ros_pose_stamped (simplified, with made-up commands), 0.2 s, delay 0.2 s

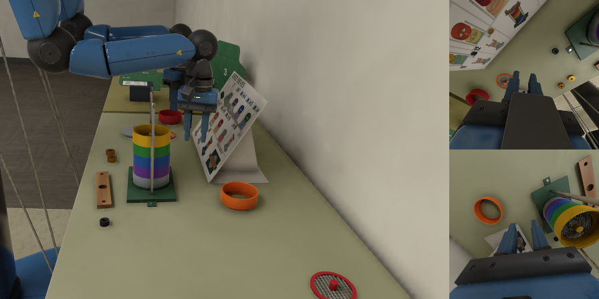R 476 -192 174, -1 0 -100, -97 26 1, 31. L 462 116 159, 0 0 -100, -81 -59 0, 22. Base. Camera 324 -1068 513, 24 89 -38, 97 -22 9
right_pose: {position: {x: 0.4755, y: -0.1920, z: 0.1739}, orientation: {x: 0.609, y: -0.793, z: -0.003, w: 0.001}}
right_gripper: {position: 0.0308}
left_pose: {position: {x: 0.4622, y: 0.1157, z: 0.1586}, orientation: {x: 0.891, y: -0.453, z: 0.000, w: 0.002}}
left_gripper: {position: 0.0221}
base: {forward: 0.0000, left: 0.0000, turn_left: 0.000}

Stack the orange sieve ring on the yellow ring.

right_pose: {position: {x: 0.5299, y: -0.2257, z: 0.1134}, orientation: {x: 0.672, y: -0.740, z: -0.001, w: 0.003}}
left_pose: {position: {x: 0.4620, y: 0.1156, z: 0.1586}, orientation: {x: 0.891, y: -0.453, z: 0.000, w: 0.002}}
base: {forward: 0.0000, left: 0.0002, turn_left: 0.000}
